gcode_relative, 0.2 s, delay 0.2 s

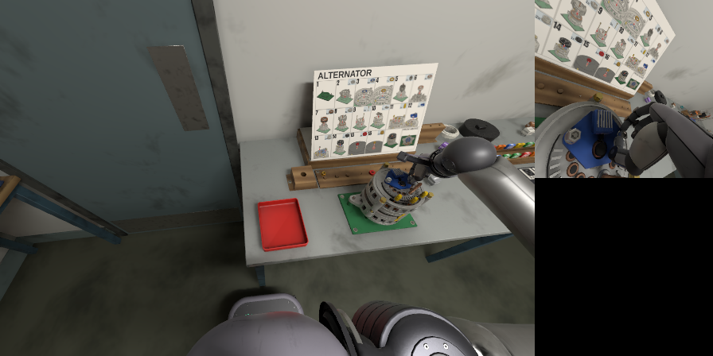R 399 -441 166, -4 4 -100, 77 -64 -6, 4, tips 15 27 90, 16 51 91, 5 36 55, -8 34 50. Base. Head -6 54. Camera 123 -9 612, 58 -6 -81, -10 -100 0

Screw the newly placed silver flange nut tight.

G91 G1 X0.7 Y-0.5 Z0.1 A0.0 B-0.2 C10.5 S0.1
M100 (thumb) -0.1 4.5 -0.1
M100 (index) 0.1 -2.6 0.0
M100 (middle) 0.0 0.0 4.5
M100 (ring) 0.0 0.0 4.0
